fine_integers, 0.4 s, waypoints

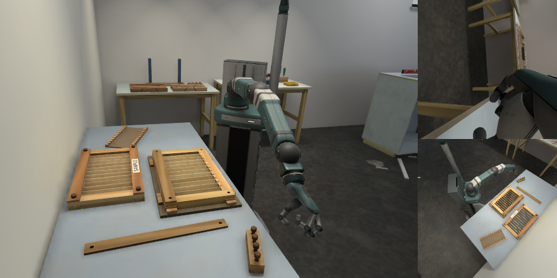R 805 362 71, 50 -25 -83, 44 90 0, 31, tips 16 15 107, 16 78 108, 6 44 74. Base. Camera 1516 306 617, -89 -28 -37, -31 95 5
80460,36200,7087,5838,24918,-1821,3059,1613,1546,10705,1627,7834,10780,622,4375,7393,0,0,0

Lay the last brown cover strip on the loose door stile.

80537,36040,7104,5851,24911,-1826,3028,1604,1504,10721,1602,7870,10760,624,4346,7392,602,-58,-2089
